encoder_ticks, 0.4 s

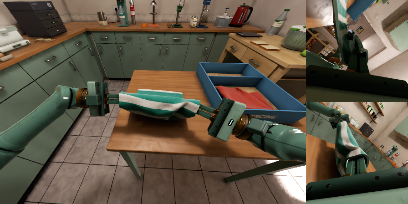R joints 72 77 -74 143 113 8 81, 456 -107 154, 48 88 0, 53 -29 80, 3. L joints 46 52 -30 118 152 -57 76, 474 104 157, 2 -100 1, 60 2 80, 4. Torso joints 165. Base. Head 3 46. Camera 230 4 397, 70 4 -72, 5 -100 0
2863,2919,1208,3672,3334,2137,2966,3,2575,2645,1709,3391,3776,1397,2917,4,165,0,0,2048,2082,2568

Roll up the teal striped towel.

2788,2915,1286,3673,3397,2125,3207,3,2582,2652,1699,3388,3791,1398,3207,3,166,0,0,2048,2083,2568
